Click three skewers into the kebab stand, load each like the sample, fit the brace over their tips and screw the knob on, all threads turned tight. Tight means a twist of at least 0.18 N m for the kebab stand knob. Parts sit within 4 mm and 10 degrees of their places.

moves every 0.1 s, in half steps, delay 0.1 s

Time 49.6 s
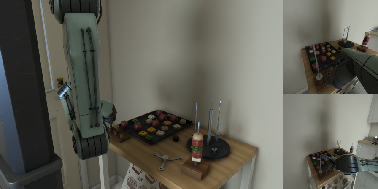C518 R454621518507584554599500488012t519535649i521578650m508553589r487548580e457592411

hold
hold
R500512516
R500524533
R501526539
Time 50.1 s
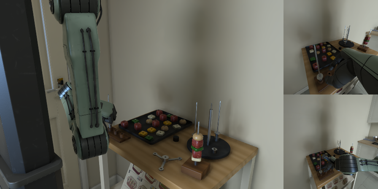C518 R454622520507584554599500488012t519535649i521578650m508553589r487548580e456592414

R504524536
R503518532
R502510525
R502504515
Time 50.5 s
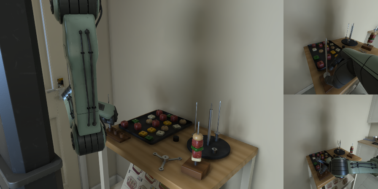C518 R455627528507584554599500488012t519535649i521578650m508553589r487548580e453592419

hold
hold
hold
Rt500503500i500496500
Rt500504500i500494500
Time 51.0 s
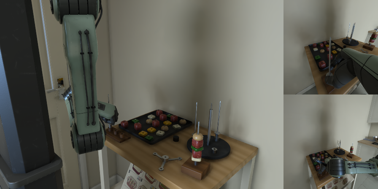C518 R455628529507584554599500488012t519535649i521578650m508553589r487548580e453592419

Rt500504500
Rt500504500i501494500
Rt500504500i501494500
Rt500504500i501494500
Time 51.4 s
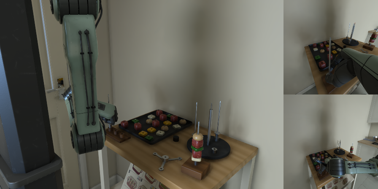C518 R455628529507584554599500488003t520540649i521571651m508553589r487548580e453592419

Rt500504500i501494500
Rt500504500i501495500
Rt500504500
Rt500501500i500497499
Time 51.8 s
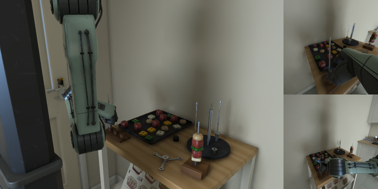C518 R455628529507584554599500488000t520544649i522565651m508553589r487548580e453592419

Rt500504499i500493498m500500499r500500499
Rt501507497i501491497m500499496r500500496
hold
Rt501509497i502491497m500500496r500500496
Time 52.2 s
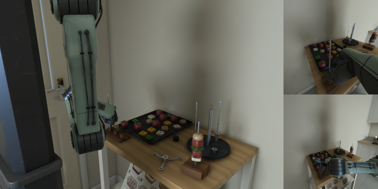C518 R455628529507584554599500488000t519544649i522562650m508552587r487548577e453592419

Rm500500496r500500497
Rt501507498i501494498m500500496r500500497
Rt501504499i500496499m500500496r500501497
Rt501502500i500498500m500500499r500500499
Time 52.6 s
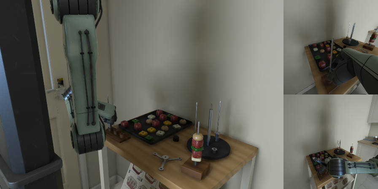C518 R455628529507584554599500488000t519545648i523562650m508552582r487549573e453592419

Rt501500500i500499500m500500502r500500502
Rt500499500i501500500m500500503
Ri500501500
Rt500499500i500501500
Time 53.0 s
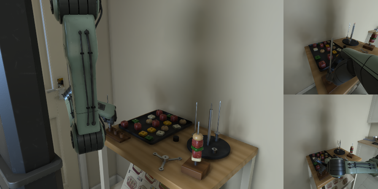C518 R455628529507584554599500488000t519543649i523563651m508552583r487549574e453592419

Ri500502500
Rt500496499i499506499
Rt500493500i498510500m500500503r500500502
Rt500494500i498509500m500500504r500500504
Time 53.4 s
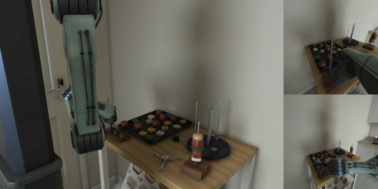C518 R455628529507584554599500488000t519541648i523566650m508552584r487549575e453592419

Rt500497500m500500503
Rt500501500m500500503r500500503
Ri500501500
hold
R499500498
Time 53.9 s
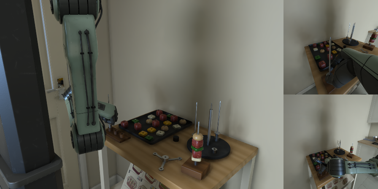C518 R455628529507584554599500488006t519538648i521574650m508552589r487549579e453592419

R499500496
hold
hold
hold
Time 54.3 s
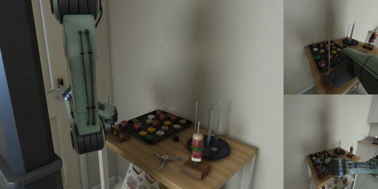C518 R455628529507584554599500488006t519538648i521574650m508552589r487549579e453592419

Rt500502500i500496500
Rt500504500i500495500
Ri500495500
Rt500503500i501494500
Rt500503500i501494500
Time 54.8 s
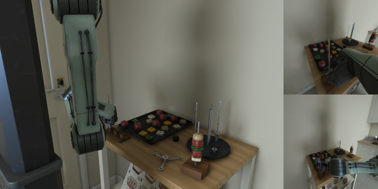C518 R455628529507584554599500488000t519542648i522569651m508552589r487549579e453592419

Rt500503500i501494500
Rt500503501
Rt500499500
Rt501503499i501494498
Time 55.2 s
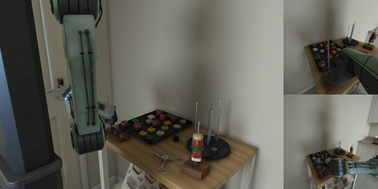C518 R455628529507584554599500488000t519543649i522565651m508552589r487549579e453592419

Rt501507497i501491497m500500496r500500496
Rt501508497i501493497
Rt501509498i501493498m500500496
Rm500500496r500500497
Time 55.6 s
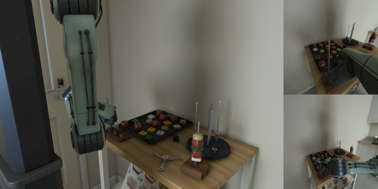C518 R455628529507584554599500488000t519544648i522563650m508552585r487549576e453592419

Rm500500496r500500497
Rt501507498i502491497m500500496r500500497
R500494500i501492497m500500496r500501497
R500484500
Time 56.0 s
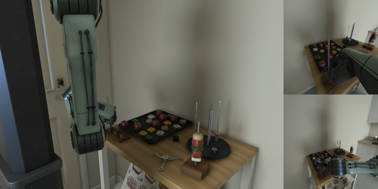C518 R455627529507584554599500488000t519544649i523563650m508552580r487549572e453592419

R500478500m500500497r500501497
R500476500
R500474500m500501498r500501497
R500476500
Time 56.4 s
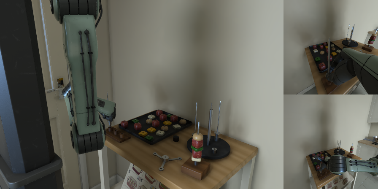C518 R455622528507584554599500488000t519544649i522563650m508552577r487550569e453592419

R504478499
R511480499498498500500
R526478494496496501500
R546472491496496501500
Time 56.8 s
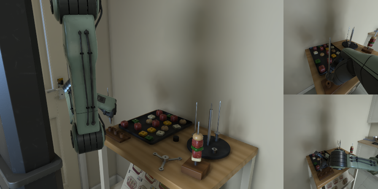C518 R458617528505585553599500490000t519544649i522563650m508553577r487551568e453592419

R565466485494494501500
R583462479492492500500
R595462476492490500500
R595466474492490500500
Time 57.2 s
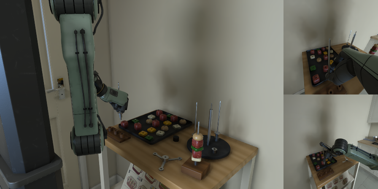C518 R475610524501588548600501496000t519544649i522563650m508553577r487551568e454592414

R590472471492492498500
R585478465495492497500
R581482462497490497500
R577486461499490498500
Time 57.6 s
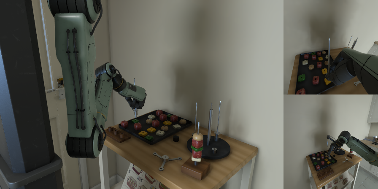C518 R494604516497590544600501504000t519544649i522563650m508553577r487551568e452592410

R576490459499492498500
R572492458499492498500
R570494460500492498500
R568496459500492498500
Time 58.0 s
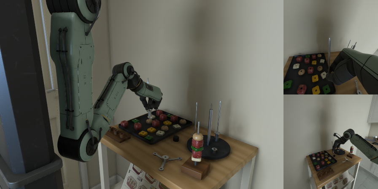C518 R511602507494590543599500512000t519544649i522563650m508553577r487551568e447592408

R564498458500492498500
R562500458500494500500
R562502456500494500500
R564502456500492498500
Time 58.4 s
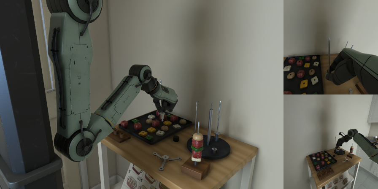C518 R525602497491590543598501518000t519544649i522563650m508553577r487551568e445592411

R564500456502490499500
R567502455502490499500
R571506454502490500500
R576508453502488500500
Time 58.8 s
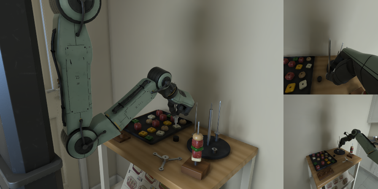C518 R539603487487589544596500527000t519544649i522563650m508553577r487551568e449592417

R582512450502486500500
R590518452504484501500t502508498i501493498m500501499r500501500
R593526455506480501500
R592532461508478502500
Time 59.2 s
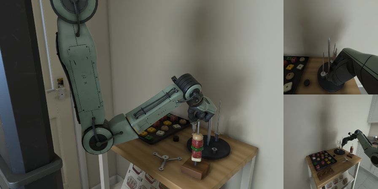C518 R559607477480587545592500540000t519545649i522564651m508554576r487551568e466592421

R584536467508478502500
R577538474505480503500
R556536483503486503500
R531532491502492500500
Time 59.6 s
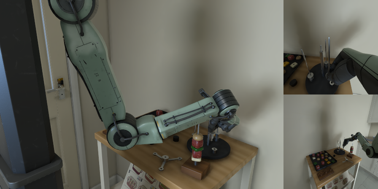C518 R575616471470584546584501554000t519545649i522564651m508554576r487552568e484587420

R511520497
hold
R498500500
hold
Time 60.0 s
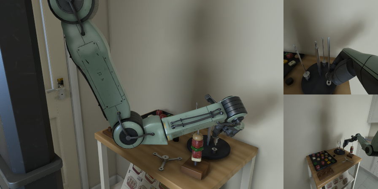C518 R576618471470584545584500555000t519545649i522564651m508554576r487552568e486587420

hold
hold
hold
R500508502
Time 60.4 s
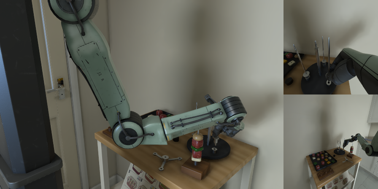C518 R576618471470584545584500555000t519545649i522564651m508554576r487552568e486587420

R500516502
R500518502
R500514500
R498510500
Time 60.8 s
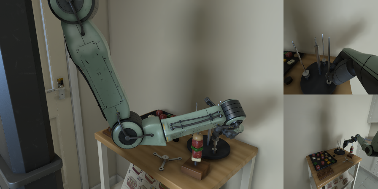C518 R576622471470584545584500555000t519545649i522564651m508554576r487552568e485587420

R498506500
R500506500
R500506500
R500506500
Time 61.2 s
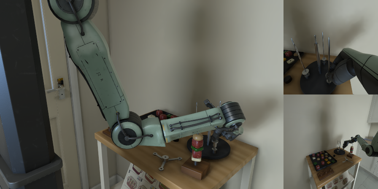C518 R576624471470584545584500555000t519545649i522564651m508554576r487552568e485587420

R500506500
hold
hold
hold
R500506498
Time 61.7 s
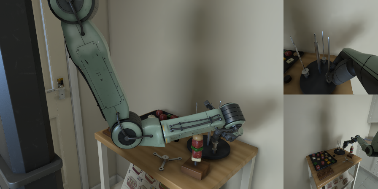C518 R576624471470584545584500555000t519545649i522564651m508554576r487552568e485587420

R500514498
R500516500
R500516500
R500518500
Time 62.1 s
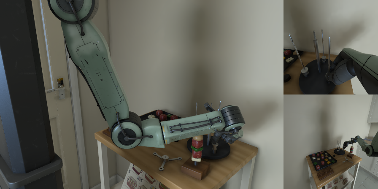C518 R576627471470584546584500555000t520545649i522563651m508554576r487552568e485587420

R500522500
R500528502
R499534504t498506498i502491497
R497534503
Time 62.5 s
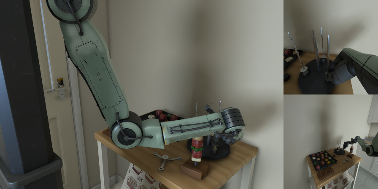C518 R577628470471584546584499555000t523544649i522563651m508554576r487552568e486587420

R497534505
hold
hold
R495526505498500501500
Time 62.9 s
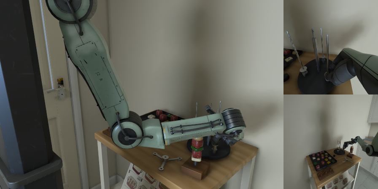C518 R577628470471584546584499555000t525543649i523562650m508554576r487552568e486587420

R494516507
R494508507
R495504505
R497502503
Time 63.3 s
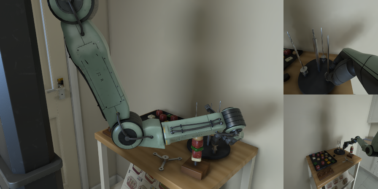C518 R577628470470584545584500555000t523544649i523563650m508554576r487552568e485587420

R497500503
hold
hold
Rt501507498
hold
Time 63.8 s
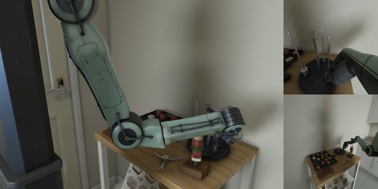C518 R577627471470584545584500555000t521544649i523563651m508554576r487552568e485587420

Rt501506499i501494498
Rt500502499i500498499
Rt500499500i500501500
hold
Rt500499500
Rt500498500i500501500
Rt500496500i500503500
Rt499492500i499509499m500499504r500499503
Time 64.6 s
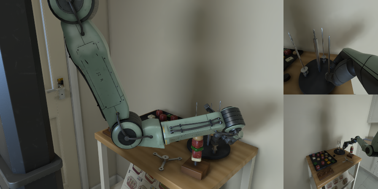C518 R576628471470584545584500555000t521542648i523565651m508554576r487552568e485587420

Rt499489500i498512499m500498508r500499506
Rt499489500i497515499m500497506r500499506
Rt499489500i497513500m500500507r500499507
Rt499490500i498511500r500499506
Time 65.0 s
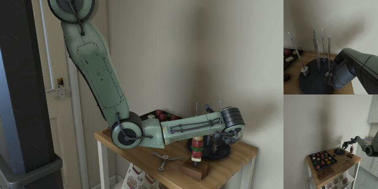C518 R576628471470584545584500555016t520530648i521579649m508552583r487550573e485587420

Rm500501505r500498505
Rt500497500
R501498496t500501500m499500502
R511488482m499500502
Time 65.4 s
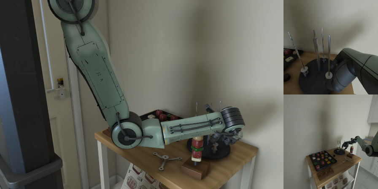C518 R576628471470584545584500555029t519522648i519587650m508552588r487548579e485587420

R521476466
R512454458497502497500m500500501
R497434460493506496500
R477420468489510495500
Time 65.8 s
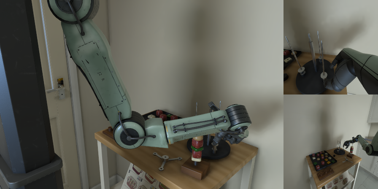C518 R579620463472585544584500553027t519524648i519588650m508552589r487548579e486587418

R465412477487512493500
R454412487485514492500
R448414495485512494500
R439422514485508494500
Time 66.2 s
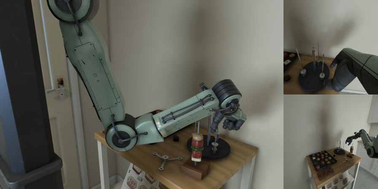C518 R571601458482591538590499544027t519524648i519588650m508552589r487548579e479589419

R432432533485506494500
R429456555486504497500
R428482573486502497500
R433500578486500497500
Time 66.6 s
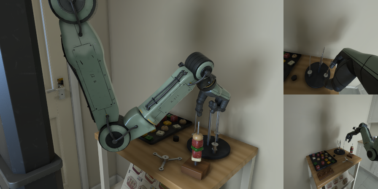C518 R557589466488595528592500540027t519524648i519588650m508552589r487548579e471591423

R440508576488500497500
R447512573489500495500
R450514570489500495500
R450514570489502495500
